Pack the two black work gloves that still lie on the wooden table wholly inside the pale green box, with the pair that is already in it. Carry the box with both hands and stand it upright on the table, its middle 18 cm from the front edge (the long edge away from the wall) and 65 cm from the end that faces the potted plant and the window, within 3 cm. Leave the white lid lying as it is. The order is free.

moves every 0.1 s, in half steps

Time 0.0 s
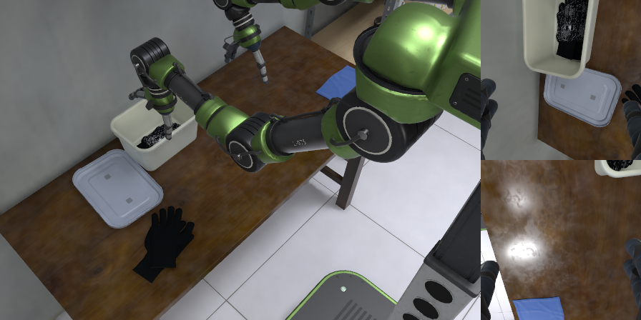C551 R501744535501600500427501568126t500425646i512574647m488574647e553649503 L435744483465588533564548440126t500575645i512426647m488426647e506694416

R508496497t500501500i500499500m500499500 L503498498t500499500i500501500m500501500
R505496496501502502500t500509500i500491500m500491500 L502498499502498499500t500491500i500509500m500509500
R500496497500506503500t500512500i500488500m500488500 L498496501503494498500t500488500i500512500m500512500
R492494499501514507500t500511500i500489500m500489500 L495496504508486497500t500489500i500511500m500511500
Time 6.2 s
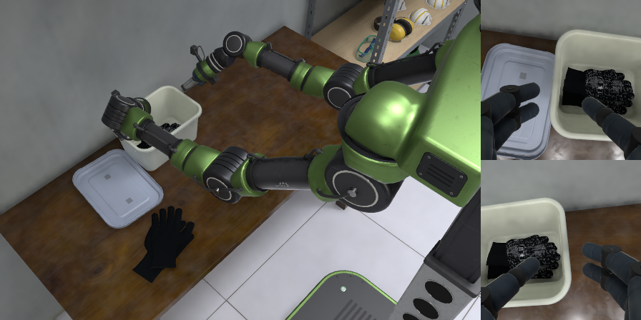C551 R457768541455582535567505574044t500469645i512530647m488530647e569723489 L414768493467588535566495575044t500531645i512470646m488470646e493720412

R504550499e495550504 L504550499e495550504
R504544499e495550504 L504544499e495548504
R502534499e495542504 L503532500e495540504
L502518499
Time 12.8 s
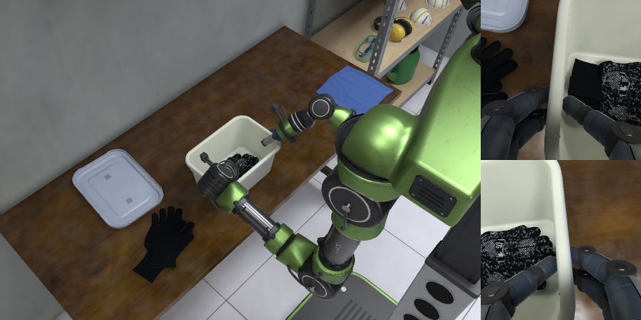C551 R519794506456582536569506572000t500489644i512507646m488504645e628764453 L476795460468588535568495573000t500510645i512492646m488495645e549764376

Rt500499500i500501500m500501500 Lt500501500i500499500m500499500
Rt500498500i500502500m500502500 Lt500502500i500498500m500498500
R500502500t500497500i500503500m500503500 Lt500503499i500497499m500496500
Rt500497500i500504500m500505500 Lt500503499i500496499m500495500
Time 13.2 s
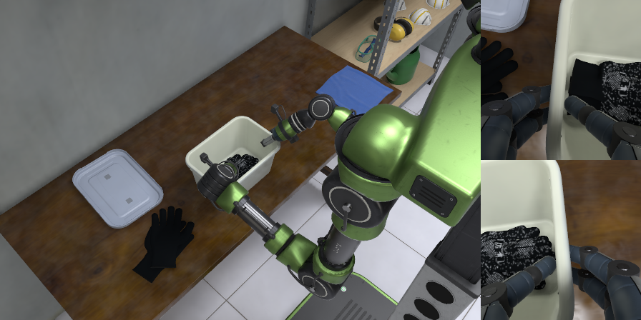C551 R519795507456582536569505572004t500486645i512510646m488506645e628764453 L476795460468588535568495573005t500513645i512489646m488493645e549764376

Rt500487500i500515500m500516501 Lt500513500i500488500m500485501
Rt500482501i500522500m500521502 Lt500519501i500482501m500480501
Rt500487501i500517500m500518501 Lt500515501m500483501
Ri500509500 Lm500489501
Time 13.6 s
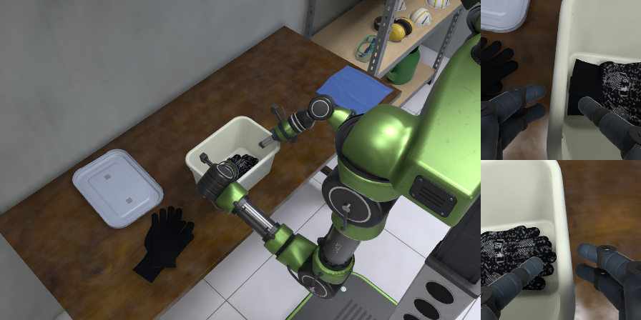C551 R519795506456582536569505572038t500471645i512528647m488525646e628764453 L475795460468588535568496574038t500529645i512474646m488475646e549764376

Ri500502500m500505500 Lt500502500m500495500
Rt500499500
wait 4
R500500500 L499500498
hold
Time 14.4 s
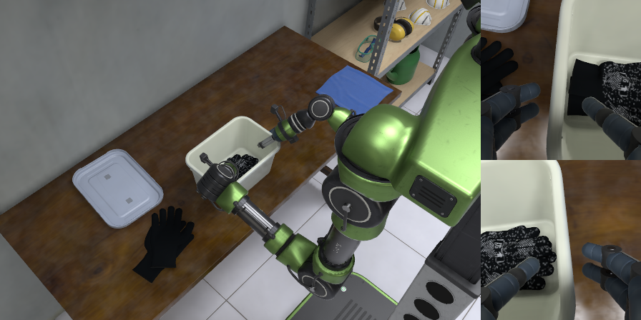C551 R519795506456582536569505572043t500469646i512530647m488529646e628764453 L475795460468588535568496574044t500531645i512470646m488470646e549764376

hold
hold
hold
R502494499 L502494499
R502482499e498484501 L502482499e498484501
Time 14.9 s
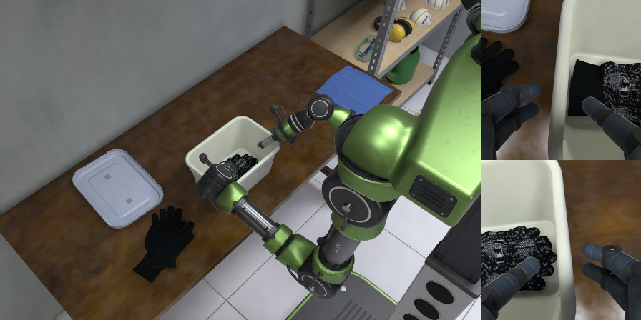C551 R519795507456582536569505572043t500469646i512530647m488529646e628764453 L475795460468588535568496574044t500531645i512470646m488470646e548764376

R502462499e498466501 L502462499e498466501
R502444499e497450502 L502444499e498450501
R502432499e497444502 L502432499e497444502
R502436499e497444502 L502436499e497444502
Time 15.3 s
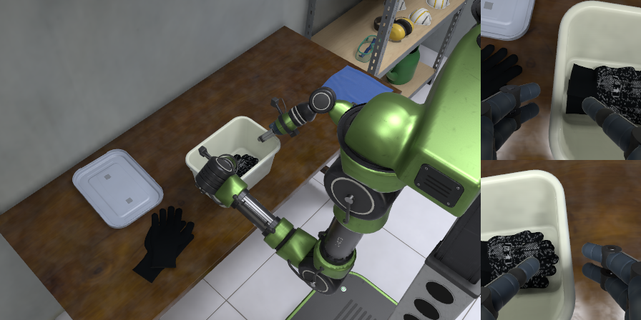C551 R519786507456582536569505572043t500469646i512530647m488529646e627758454 L475786460468588535568496574044t500531645i512470646m488470646e548758376

R502440499e497444502 L502440499e498444501
R502448499e498444501 L502448499e500444500
R502458499e500448500 L502460499e502448499
R502476499
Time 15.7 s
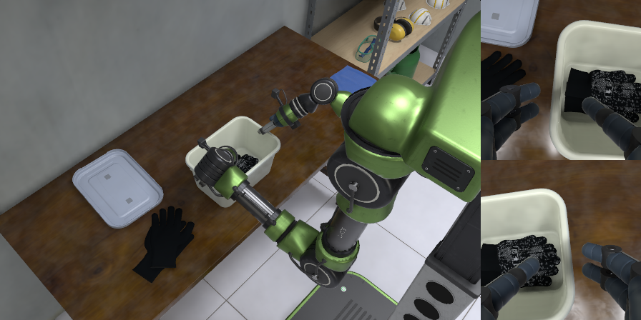C551 R519779507456582536569505572043t500469646i512530647m488529646e627749454 L475779460468588535568496574044t500531645i512470646m488470646e548749376

hold
hold
hold
R506494505 L498494497500504500500
R514492512 L493492491497506500500
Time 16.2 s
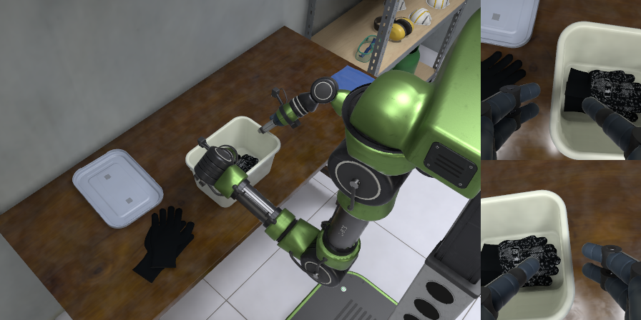C551 R519778507456582536569505572043t500469646i512530647m488529646e628747453 L475778460468588535568496573044t500531645i512470646m488470646e548747376

R527488525 L485492481494512499500
R540484538 L475492471493518498500t500504500i500495500m500496500
R549480550 L465492461490524497500t500513500i500487500m500487500
R554480557t500496500i500504500m500505500 L456492453489530499500t500520500i500479500m500479500
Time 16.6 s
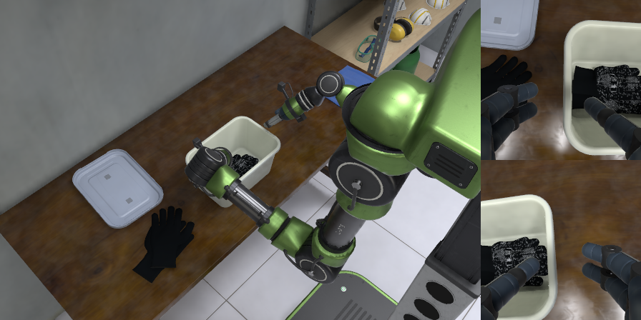C551 R524776512456582536569505572043t500469646i512530647m488529646e628747453 L471777456472589535574497567052t500536646i512466646m488466646e544746378

R549484550t500488500i500512500m500513500 L451494450486532498500t500525500i500475500m500474500
R539488540t500488500i500513500m500513500 L448496447486534498500t500519500i500480500m500480500
R524490524i500509500 L451502447486534498500
R513494513 L453510450487530500500
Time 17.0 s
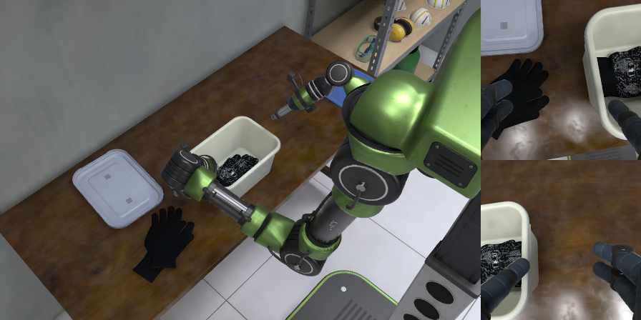C551 R530774519456582536569506572067t500458646i512541647m488541646e628747453 L463777448479592533585501552102t500560646i512441647m488441647e535745382

L460524455488526504500
Rt500499500 L464536460490522510500
L468546462490520513500
L469552463490520513500
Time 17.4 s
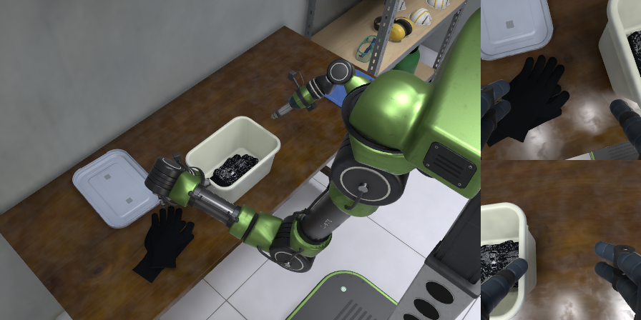C551 R531774520456582536569505572069t500456646i512542647m488543646e628747453 L457782441479593531591507540104t500561646i512440647m488440647e530743383

L470556465488522514500
L469556466487524513500
L469558466485528514500
L469556466484530512500
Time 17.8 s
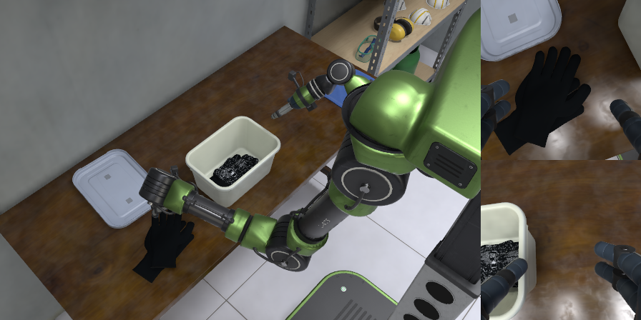C551 R531773520456582536569505572069t500456646i512542647m488543646e628747453 L452790437477593528595515529105t500561646i512440647m488440647e527743383

L469558466483532511500
L469556466481534508500
L470556468480536503500
L469556471479536499500
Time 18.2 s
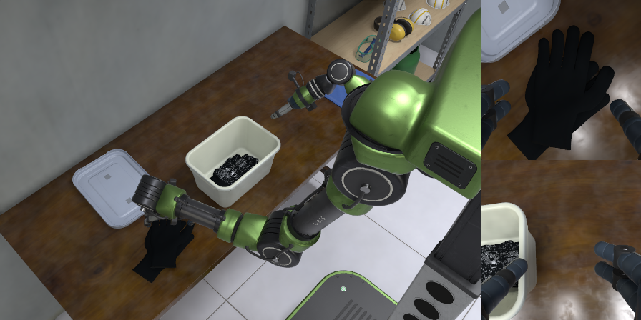C551 R531773520456582536569505572069t500456646i512542647m488543646e628747453 L446801431477595523597522506105t500561646i512440647m488440647e522741385

L472556474479532489500
L476554478480528480500
L481546482482524471500
L487538487484520467500
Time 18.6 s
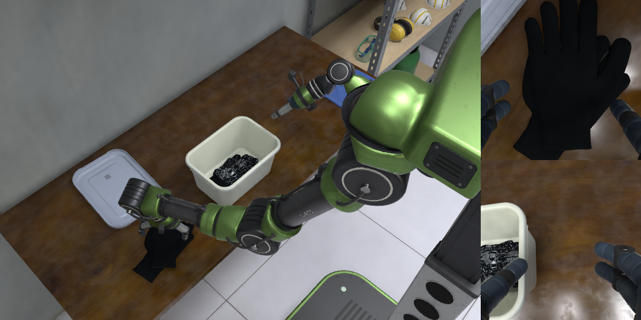C551 R531773520456582536569505572069t500456646i512542647m488543646e628747453 L441811427489598515598513488105t500561646i512440647m488440647e509734390

L494524489489514473500
L499516493
hold
hold
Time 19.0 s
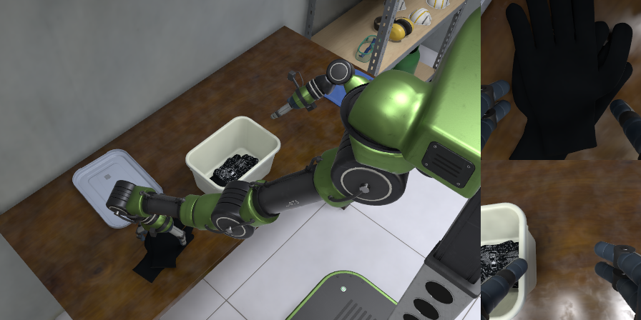C551 R531774520456582536569505572069t500456646i512542647m488543646e628747453 L441815425502599511598501481105t500561646i512440647m488439647e497726394

R504498499
hold
hold
hold
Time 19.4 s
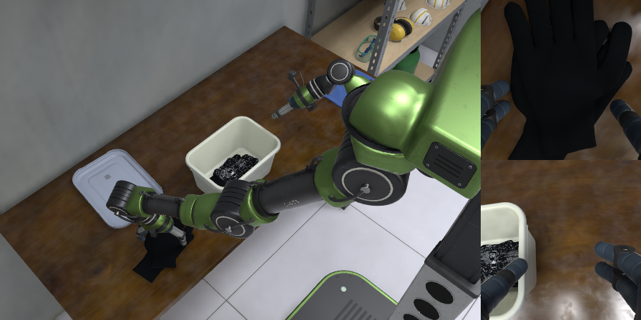C551 R531773520456582536569505572069t500456646i512542647m488543646e628747453 L441815425502599511598500481105t500561646i512440647m488439647e497725394

L503502500
L504510502
L506512501
L504512499
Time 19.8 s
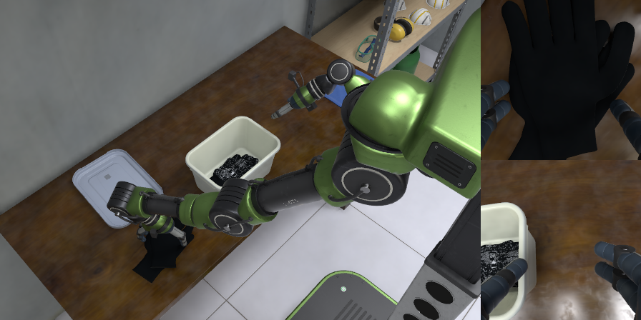C551 R531773520456582536569505572069t500456646i512542647m488543646e628747453 L441816426502599511598500481105t500561646i512440647m488439647e496725394

L503504498
hold
L502496499
hold
Lt500492500i500508500m500508500
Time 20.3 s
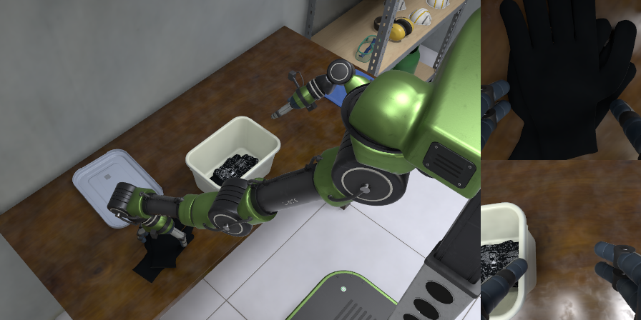C551 R531773520456582536569505572069t500456646i512542647m488543646e628747453 L441817425502599511598500481104t500561646i512440647m488440647e496724394

L503498500t500489500i500512500m500511500
Lt500489500i500512500m500511500
Lt500489500i500512500m500511500
Lt500489500i500512500m500512500
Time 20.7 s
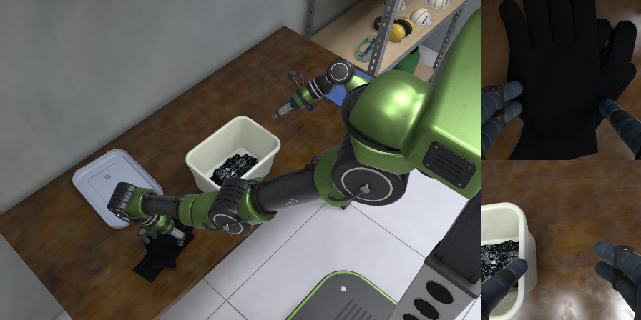C551 R531773520456582536569505572069t500456646i512542647m488543646e628747453 L441817426502599511598500481076t500547646i512455647m488453647e496724394

Lt500489500i500512500m500512500
Lt500489500i500512500m500512500
Lt500488500i500512500m500512500
Lt500488500i500512500m500512500
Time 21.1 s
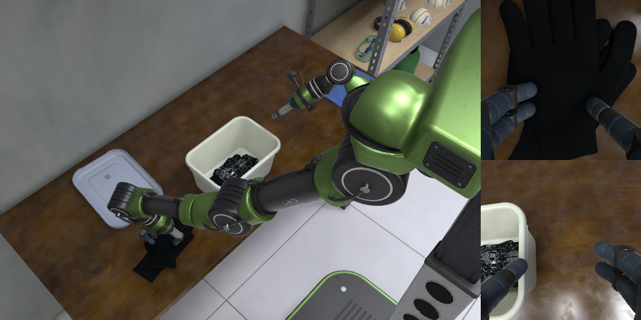C551 R531773520456582536569505572069t500456646i512542647m488543646e628747453 L441817426502599511598500481048t500533646i512469647m488468647e496724394

Lt500487500i500512500m500512500
Lt500487500i500513500m500513500
L502500499t500488500i500511500m500512500
Lt500491497i500507498m500507498
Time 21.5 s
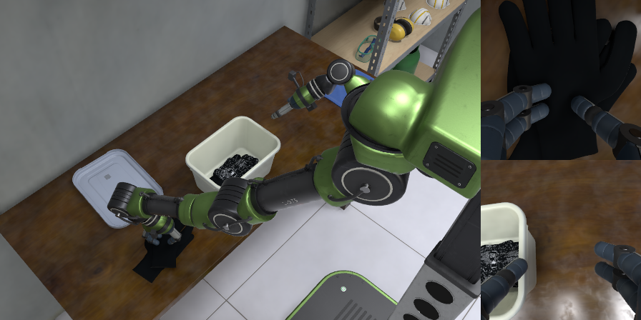C551 R531773520456582536569505572069t500456646i512542647m488543646e628747453 L441817426502599511598501481019t500518646i512483647m488482647e496724394

Lt500483493i500513495m500513495
Lt500482492i500515495m500515495
L504498499t500488495i500510497m500510497
Lt500497499i500504499m500504499
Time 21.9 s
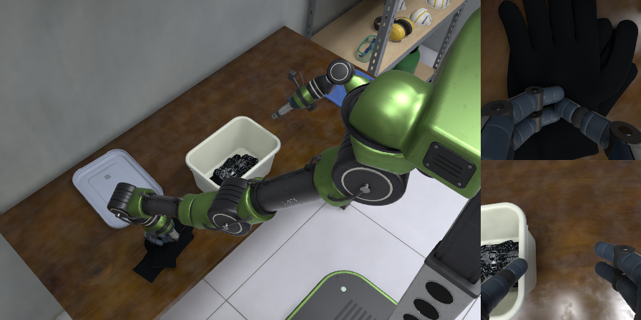C551 R531773520456582536569505572069t500456646i512542647m488543646e628747453 L441817425502599511598501481000t500503639i512494643m488494643e495724395

L503498500t500513506i500491504m500492504
hold
hold
hold
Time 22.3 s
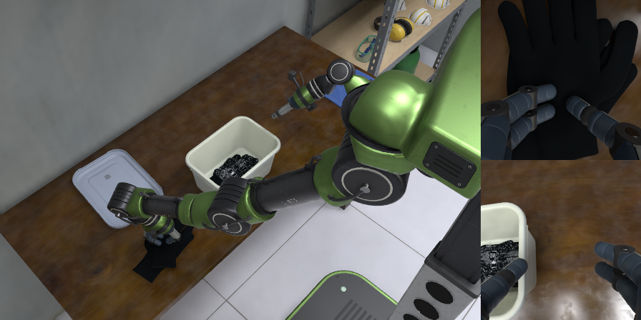C551 R531773520456582536569505572069t500456646i512542647m488543646e628747453 L441817426502599511598500481012t500515645i512486647m488487646e495724395

hold
Lt500496500i500505500m500505500
hold
Lt500496500i500505500m500505500
Lt500496500i500505500m500505500
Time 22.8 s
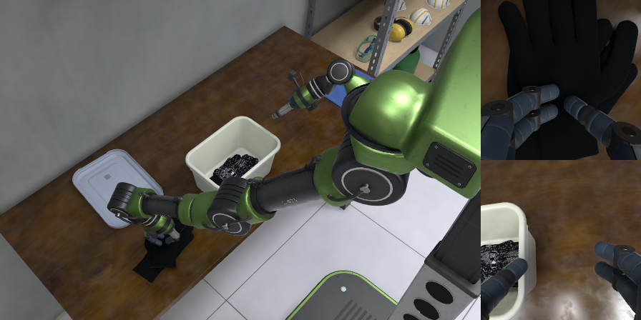C551 R531773520456582536569505572069t500456646i512542647m488543646e628747453 L441817426502599511598501481004t500512645i512490647m488491647e495724395

Lt500496500i500505500m500505500
Lt500496500i500506500m500505500
Lt500496501i500506500m500506500
Lt500496501i500506500m500506500
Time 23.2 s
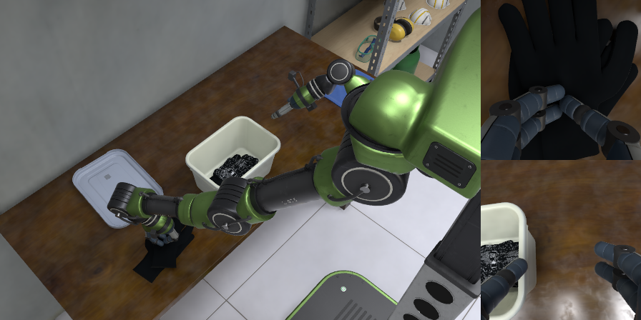C551 R531773520456582536569505572069t500456646i512542647m488543646e628747453 L441817426502599511598501481000t500508645i512495647m488495647e495724395

Lt500495500
Lt500494497i500506497m500506497
L503498498t500485492i500512494m500513494
Lt500479487i500518490m500518490
Lt500478487i500518490m500518490
hold
Lt500480489
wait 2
L503492500496502501500t500483490i500515492m500515492
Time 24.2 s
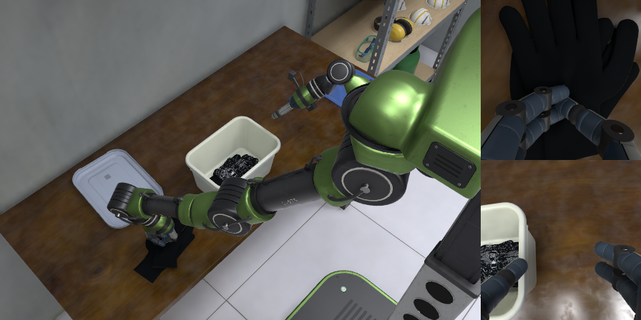C551 R531773520456582536569505572069t500456646i512542647m488543646e628747453 L441817425502599511598500481000t500502644i512500646m488500647e495724395

L503488500491502502500t500503501i500494502m500494502
L504486499488504501500t500537507i500456506m500456506
L506488498488504501500t500556504i500437501m500438501
Lt500554501i500446499m500446499
